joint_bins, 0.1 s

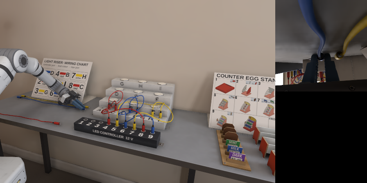R joints -86 52 75 -55 83 -51, 286 590 15, 79 -30 -53, 35 94 0, 11. Torso joints 314. Base. Camera 584 -418 427, 4 96 -29, 100 -3 3

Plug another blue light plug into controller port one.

128 127 128 128 128 128 0 128 128 128 128
